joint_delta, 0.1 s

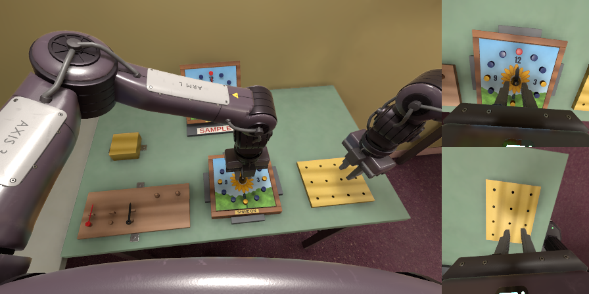R joints 104 73 -119 110 -74 -2 18, 408 -362 112, 0 0 -100, -95 -31 0, 23. L joints 93 -2 -113 85 -67 4 4, 416 -70 71, 0 0 -100, 10 -100 0, 25. Torso joints 759. Base. Head 0 56. Camera 127 -4 658, 55 0 -83, 0 -100 0

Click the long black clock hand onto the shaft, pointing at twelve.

R501499500501499500502500 L531554512581488501521500 B500500500
